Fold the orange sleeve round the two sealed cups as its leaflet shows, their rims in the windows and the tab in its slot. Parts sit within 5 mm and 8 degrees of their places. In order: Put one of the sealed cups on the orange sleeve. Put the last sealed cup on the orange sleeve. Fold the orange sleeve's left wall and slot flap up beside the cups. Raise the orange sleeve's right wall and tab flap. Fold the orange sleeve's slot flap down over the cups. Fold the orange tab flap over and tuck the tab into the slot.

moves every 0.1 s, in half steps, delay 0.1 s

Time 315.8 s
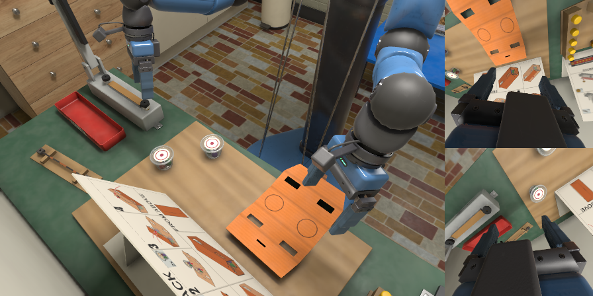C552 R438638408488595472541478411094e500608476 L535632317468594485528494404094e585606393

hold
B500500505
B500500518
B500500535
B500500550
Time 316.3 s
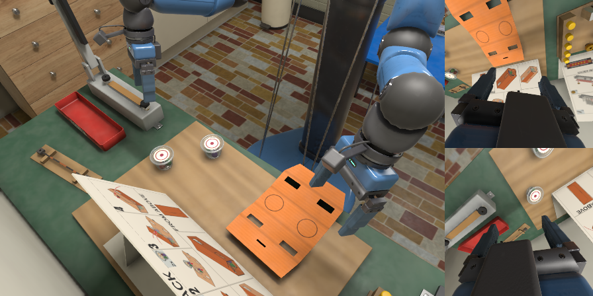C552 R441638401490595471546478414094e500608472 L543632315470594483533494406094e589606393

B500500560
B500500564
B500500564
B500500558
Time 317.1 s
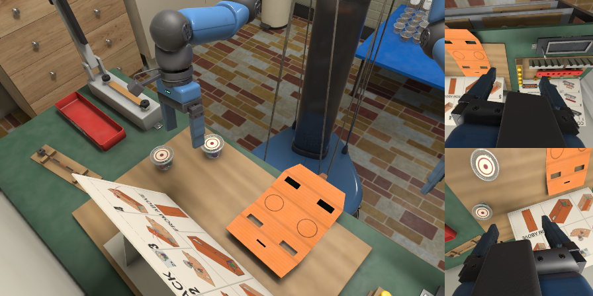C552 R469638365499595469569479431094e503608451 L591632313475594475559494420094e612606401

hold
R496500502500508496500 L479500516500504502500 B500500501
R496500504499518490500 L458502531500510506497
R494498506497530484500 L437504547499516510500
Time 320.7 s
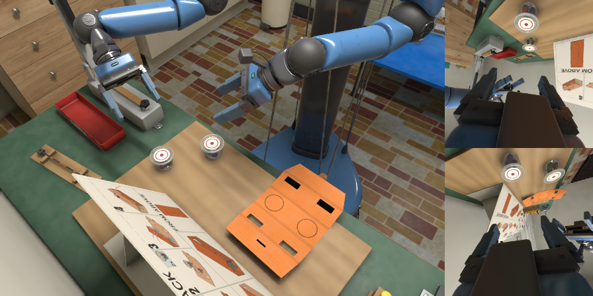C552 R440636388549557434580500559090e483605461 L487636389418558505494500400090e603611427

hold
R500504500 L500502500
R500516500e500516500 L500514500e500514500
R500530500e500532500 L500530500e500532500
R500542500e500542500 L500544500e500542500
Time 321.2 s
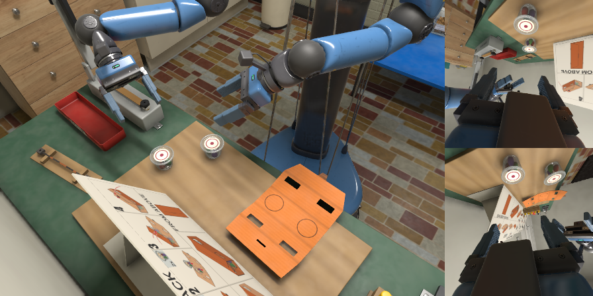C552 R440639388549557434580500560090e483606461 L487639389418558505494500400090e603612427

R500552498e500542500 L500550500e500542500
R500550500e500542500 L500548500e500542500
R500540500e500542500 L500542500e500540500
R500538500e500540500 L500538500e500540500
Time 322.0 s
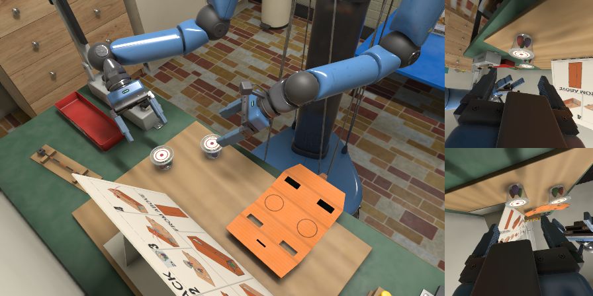C552 R440659388549557434580500560090e483624461 L487658389418558505494500400090e603630427

R500514500e500528500 L502514500e500528500
hold
hold
R502500502 L500500502
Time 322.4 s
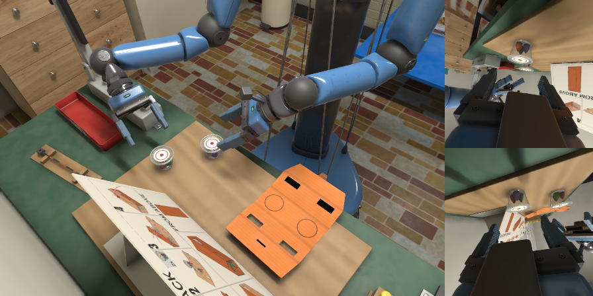C552 R439661387549557434580500560090e483630461 L487661389418558505494500400090e603636427

hold
R502502500 L498502500
R507516491 L492516501
R517534481502500500500 L482534501500502500500
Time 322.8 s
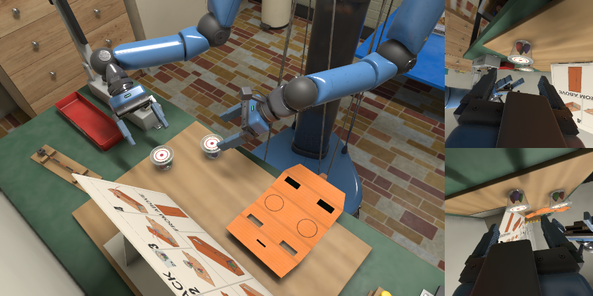C552 R440662387549557434580500560090e483630461 L487662389418558505494500400090e603636427

R522544474 L474544500
R524548470500502500497 L468548500500500502497
R524542470 L466542503
R524534472 L468534504500500500500
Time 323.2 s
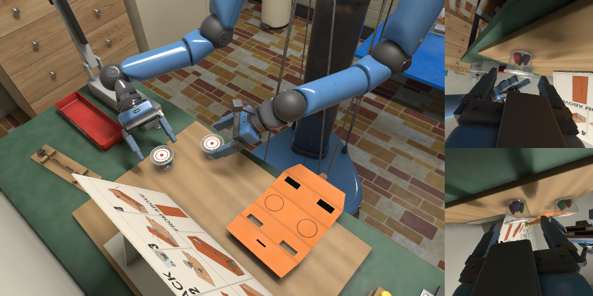C552 R445671381549557434581499559090e485630459 L480672389418557505494500400090e599635425

R520528474500500502497 L470526502
R518524477 L474522502500500500497
R511514485500500500497 L482514501
R504506496
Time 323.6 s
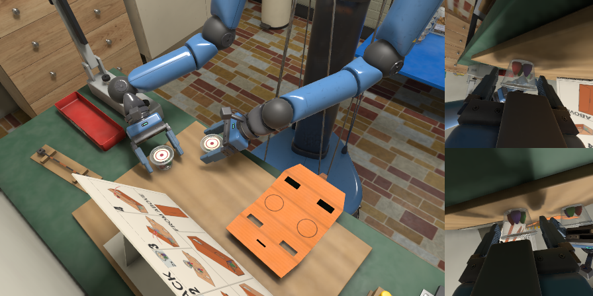C552 R449677376548558434581500559082e487630458 L474677390418557505493500400084e593634423

hold
R500498502500500500497 L502498500500500500497
hold
R500500500500500500497 L500500500500500500497
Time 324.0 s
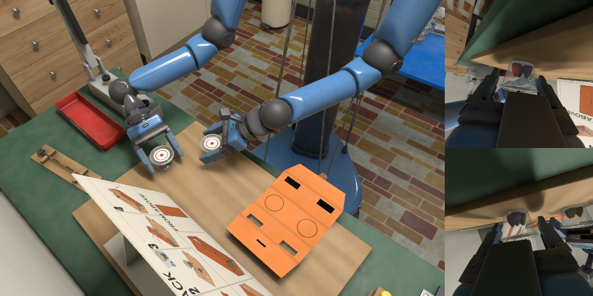C552 R449678376549558434580500559079e487630457 L474677390418557505493500400081e592634422

hold
R500500500500500500497 L500500500500500500497
hold
R502498500500500500497 L500500500500500500497
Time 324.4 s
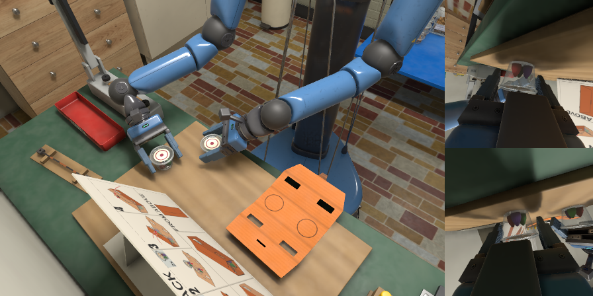C552 R449678376549558434581500559073e487630457 L474678390418557505493500400075e592634422

hold
R500500500500500500497 L500498500500500500497
hold
R500502500500500500497 L500500500500500500497
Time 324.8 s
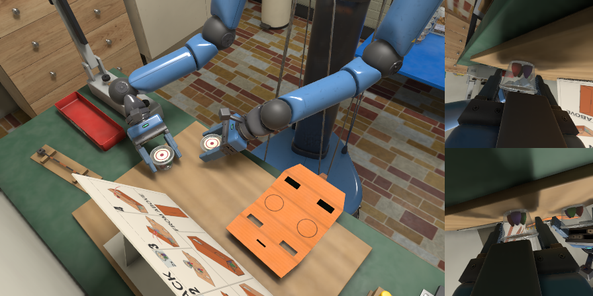C552 R449678376549557434580500559067e487630457 L474677390418557505493500400069e592633422

hold
L500500500500500500497
hold
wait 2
L504478498
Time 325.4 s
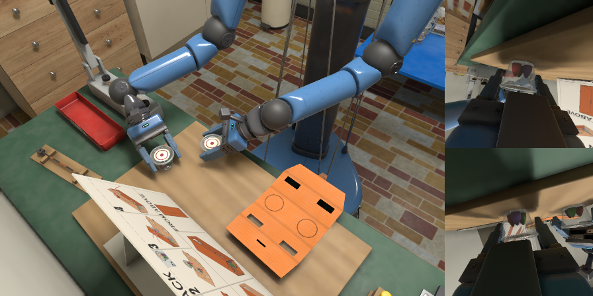C552 R449677376549557434580500559066e487630457 L474677390418557505493500400066e592633422

R502498500 L509460489
R508480497 L532466466
R521460490 L556482444
R552466476 L569494433
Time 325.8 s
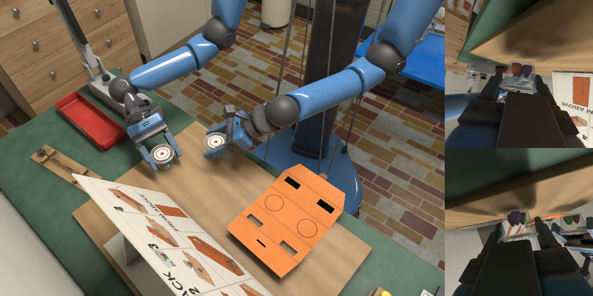C552 R451673375549558434581500559066e489631458 L481671383418557505493500400066e596634422

R582482464 L571498428
R595494459 L569500429
R597496459 L569500429
R595498459 L567500431
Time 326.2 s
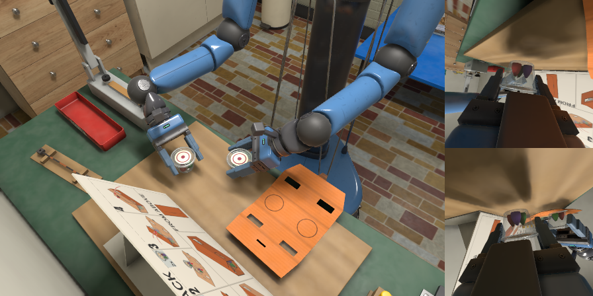C552 R468671367548558434580500559066e497634460 L494671369418557506493500400066e600635420

R593500459 L567500431
R593500459 L569500429
R593500459 L569500429
R593500459 L569500429
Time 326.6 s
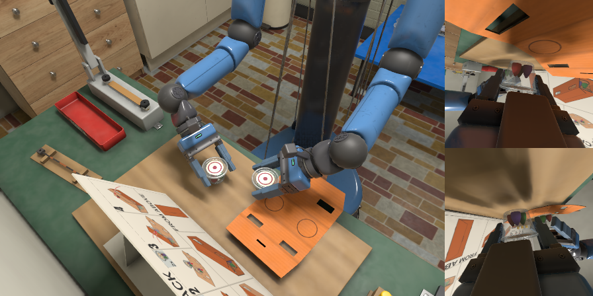C552 R489671358548558434581500559066e505635462 L509671353418557506493500400066e602635416

R589498459 L569500429
R572498469 L567500431
R551498478 L563498435
R525500490 L552500448
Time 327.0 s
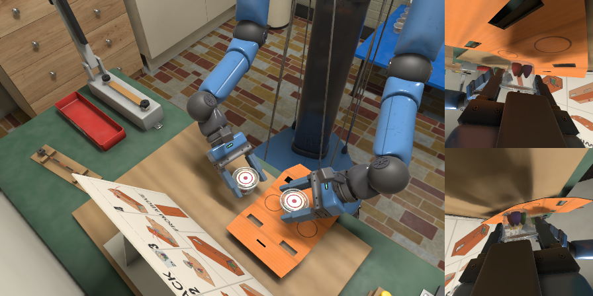C552 R507671350548558434581500559066e509636462 L525671337418557506493500400066e604633409

R508500497 L535500463
L517498481
hold
L500500500
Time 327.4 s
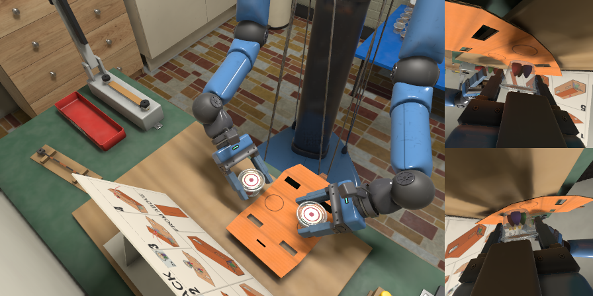C552 R509671349549558434581500559066e510636462 L531671330418557506493500400066e605631403

R500498500
hold
hold
L500512500
L498526500
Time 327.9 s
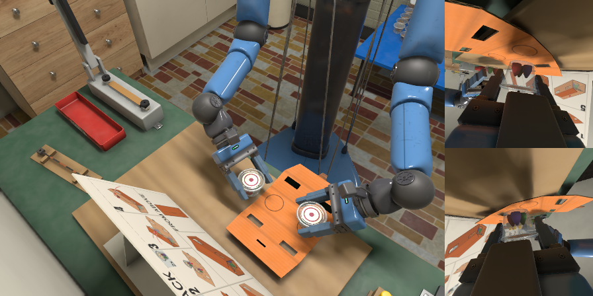C552 R509671349549557434580500559066e510636462 L531671330418557505493500400066e605631403

L498528500
L500524500500500500512
hold
L500504500
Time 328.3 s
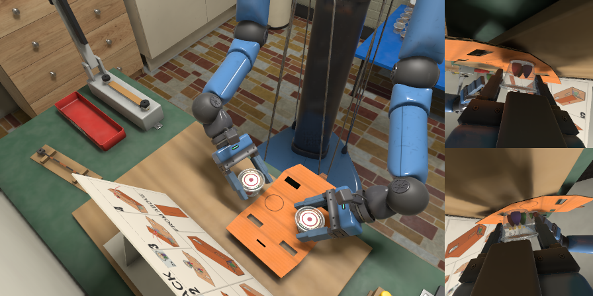C552 R509671349549557434580500559066e510636462 L531677330418557505493500400067e604631402

hold
hold
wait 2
R517500493 L514482499
R537500483 L530462498
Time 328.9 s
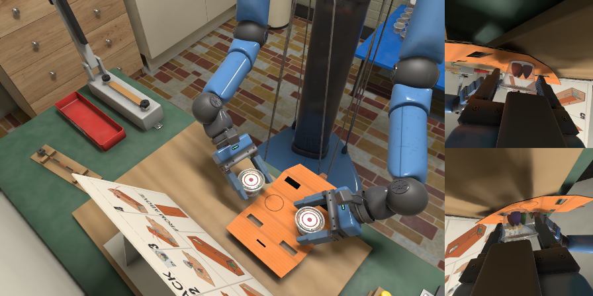C552 R509671349549557434580500559066e510636462 L531677330418557505493500400078e604631402

R554500476 L540442497
R560502473 L540432499
R547512478 L536438499
R527522488 L526452500
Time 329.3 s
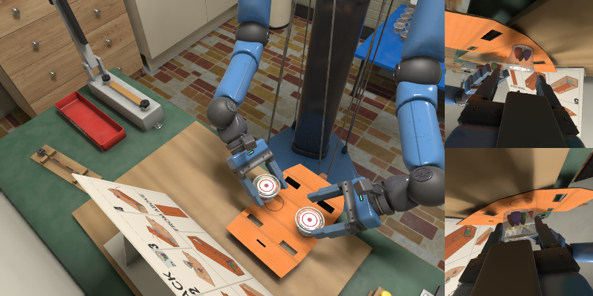C552 R519671344549558434580500559066e511636460 L539666330418557505494500400078e607632404

R512526495 L512474499
R502524500500500500512 L502492500
R498514500
hold
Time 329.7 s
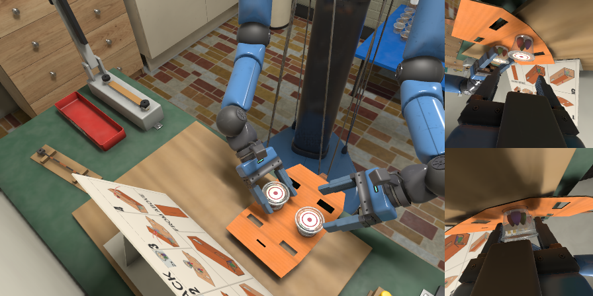C552 R523677342549558434580500559066e512635459 L542659330418557505494500400078e608632404

hold
hold
R500500502
hold
hold
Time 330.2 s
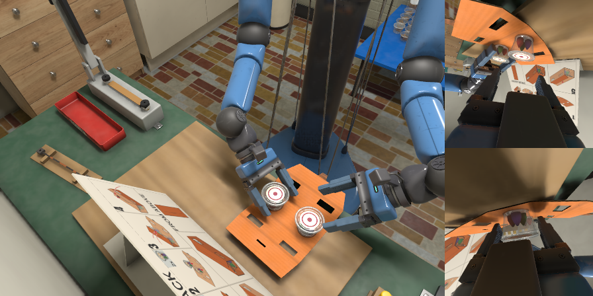C552 R523677342549558434580500559078e512635459 L542659330418557505493500400078e608632404

hold
hold
R493482511 L496500504492504499472
R484462521 L491500511482510499460
R478446530 L485502517470514500460
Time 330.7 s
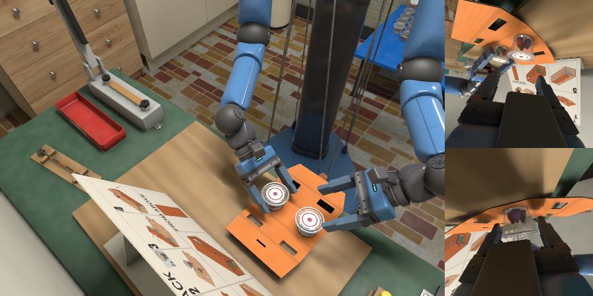C552 R522675344549558434580500559078e512636460 L542659330418558505491496400078e608632404

R476436532 L478504524460520501460
R474436524494492506500 L472506530448528500460
R471442512487484517497 L467504535436532499460
R467460492478472528500 L463506539428538497462
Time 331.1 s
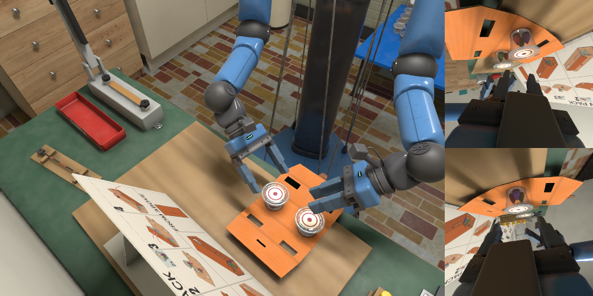C552 R516661350549557434578505562078e512636464 L536660336419558499474462411036e608634410

R466478476471460538500 L459508543421542496500
R459488465463450547500 L463508539425538494500
R451492460458444553500 L467506535435534493500
R447500456452440558500 L474504528447528494500
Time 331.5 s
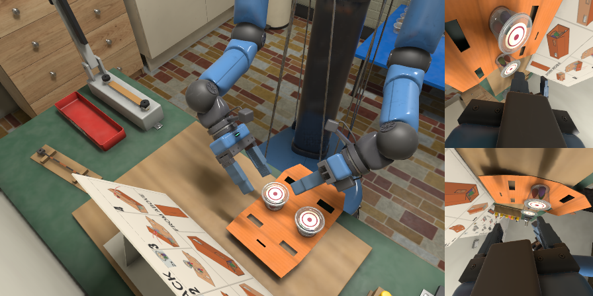C552 R508656344552557437547542577075e508635456 L528662345419558490451425455000e609636421

R444508454450438558500 L480504522458522495500
R449514458454442552500 L485502515470516496500
R453518463457450545500 L491500511482512497500
R460520469465460537500 L496500504490506499500
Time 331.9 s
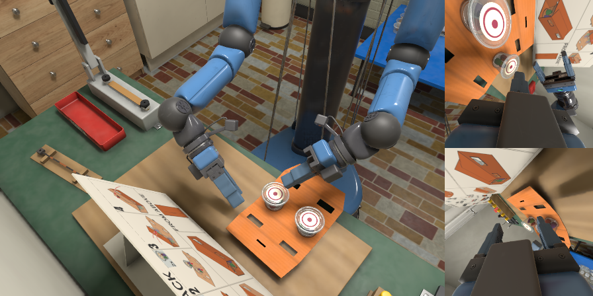C552 R496659335556557440489577563075e499629443 L524663349420558485444418487000e611637426

R468520474472468528500
R479516482480476522500
R485510489487484515500
R492504495
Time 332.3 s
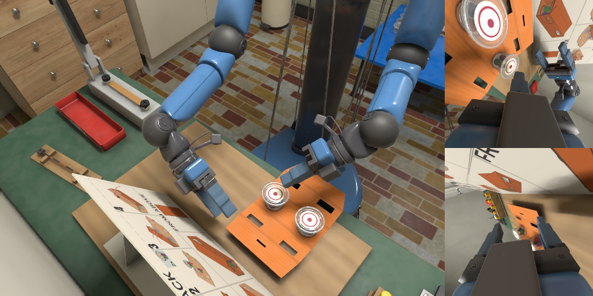C552 R490663329558557442461582542075e493624434 L523663349420558485443418490000e611637427

R498500498
hold
hold
hold
R504518496 L490514499
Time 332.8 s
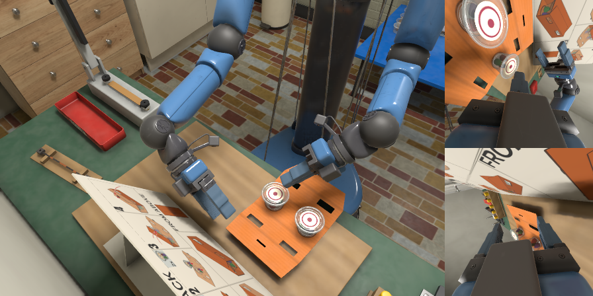C552 R489663329558557442460582541075e493623433 L523663349420557485443418490000e611637427

R509536491 L480530498
R511544489 L480536498502500500500
R513540487498500500500 L488530499
R519524483 L494518500
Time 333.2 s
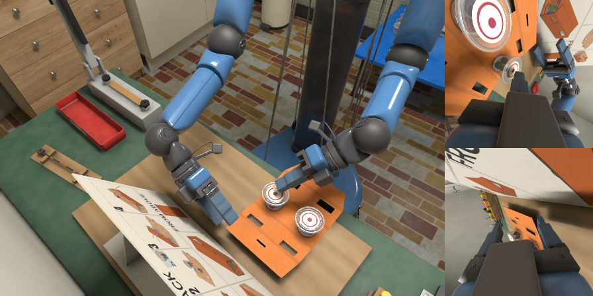C552 R491670327559557443460582541075e492622431 L520668349420558485443418489000e610637425

R525504480
R523478486
R518456495502500500500
R519442507510494493500
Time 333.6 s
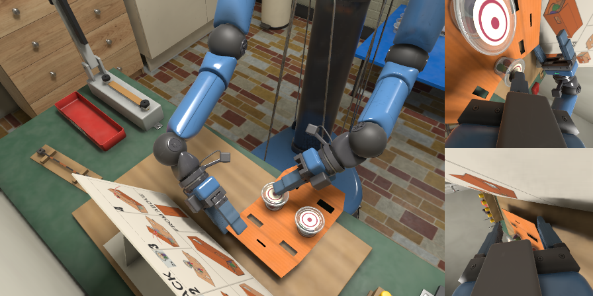C552 R495671324558557442460582540075e494621429 L519670349419557485444418490000e609636425

R521438516517490487500
R526444520521486484500
R530454522525484482500
R534464522527486484500
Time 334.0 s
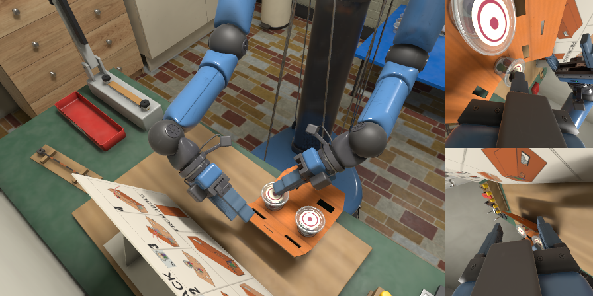C552 R500658327566558453463580546075e494620427 L519670349419557485444418490000e609636425

R536478521527490486500
R525492516527502486500
R515500509529510486500
R508504503529514488500
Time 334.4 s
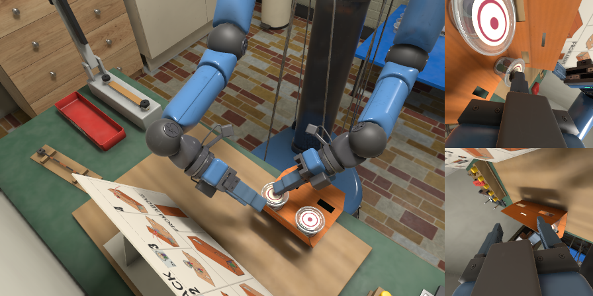C552 R507653331575558468469573560075e494617423 L519670349419557485444418490000e609636425

R506502502527514490500
R510490505517510493500
R514476505508506495500
R516472505504502498500
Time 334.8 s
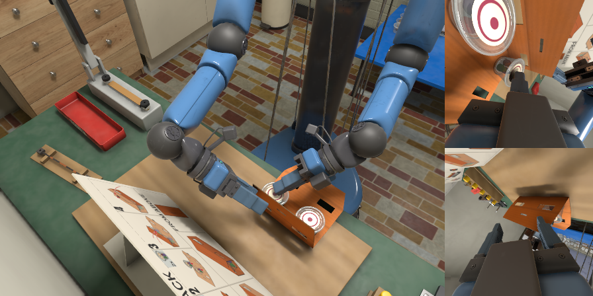C552 R509653332577558472481563576075e494616422 L519670349419557485444418490000e609636425

R514474505
R510486503
R504496502498498500500
R504500502492494503500
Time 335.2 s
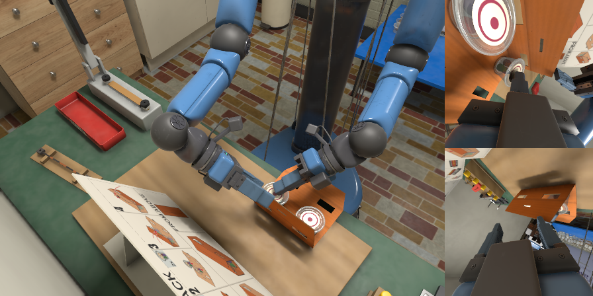C552 R512648333577557472482561577075e495618424 L519670349419557485444418490000e609636425

R506500506484488505500
R509500507481484507500
R509500507479484508500
R509502507479486508500
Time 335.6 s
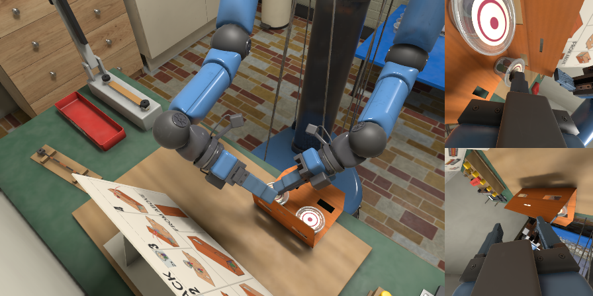C552 R513647334577558472474568569075e496618424 L519670349419557485444418490000e609636425

R509504509478484506500
R511506511477482508500
R511510513475482508500
R513514513475480508500
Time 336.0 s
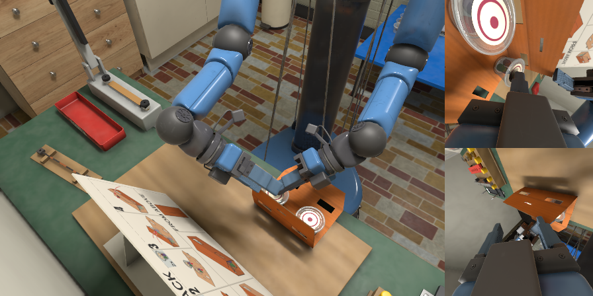C552 R514647336577558472460577550074e497621428 L519670349419557485444418490000e609636425

R513516515475480508500
R513518513479484508500
R511516511480486505500
R511516511482486505500
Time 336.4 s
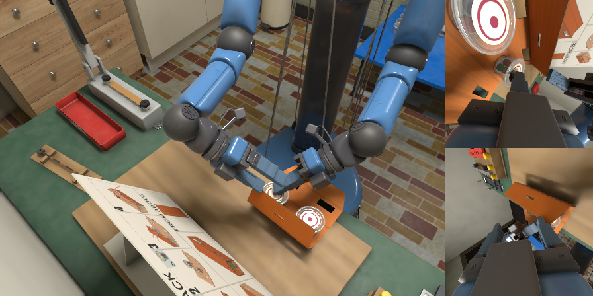C552 R516649339577558472451581532075e499623430 L519670349419557485444418490000e609637425

R511516511484488505500
R511522513484488505500
R511526511486490503500
R500512498498500500500
